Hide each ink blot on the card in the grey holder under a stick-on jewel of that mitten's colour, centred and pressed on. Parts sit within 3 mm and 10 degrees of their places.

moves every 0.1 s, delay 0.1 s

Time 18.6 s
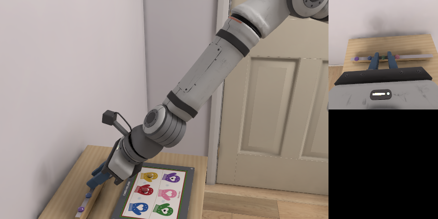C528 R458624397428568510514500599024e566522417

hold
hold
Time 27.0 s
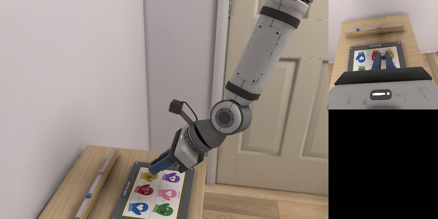C528 R495622405428568515521500598012e579501416

R516507513
R508507506
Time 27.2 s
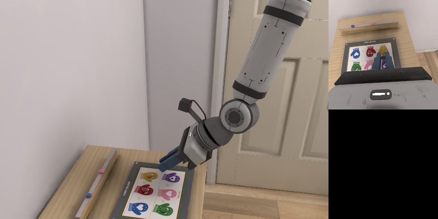C528 R498622408429568515521500598012e580500417

R502506501
R500504500
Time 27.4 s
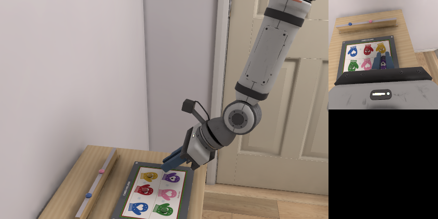C528 R500624410429568515521500598012e579500417

hold
hold
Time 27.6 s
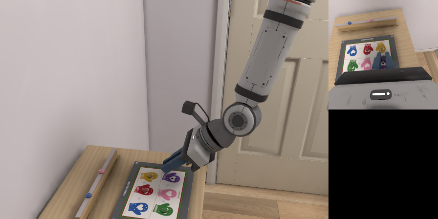C528 R500625410429568515521500598012e579500417

hold
R504503497
R508507495
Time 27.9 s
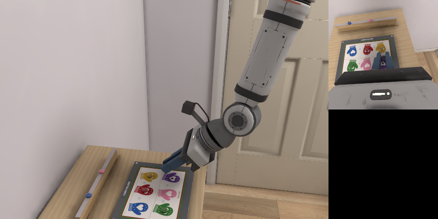C528 R500625410429568515521500598012e579501417

R508510495
R505511498
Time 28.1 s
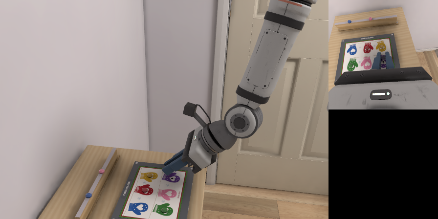C528 R502626409429568515521500598012e579501416

R502509500
R501506500
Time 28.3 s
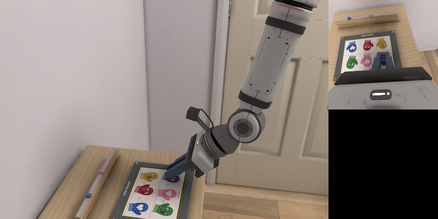C528 R503628408429568515521500598012e578503415

R501504500
R500504500
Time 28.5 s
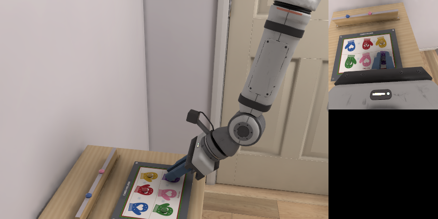C528 R503630408429568515521500598012e578504415

hold
hold
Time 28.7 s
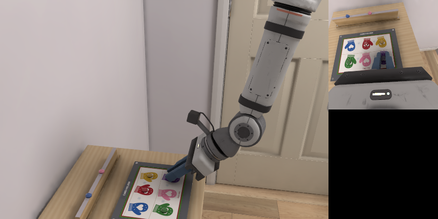C528 R503630408428568515521500598012e577504415

R500502500
R500501500500500499512
hold
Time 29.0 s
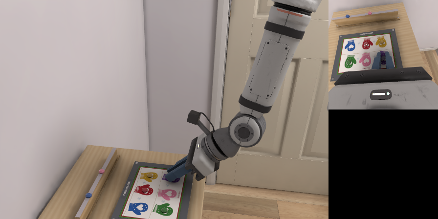C528 R503630408428568515521500598012e577504414

hold
hold
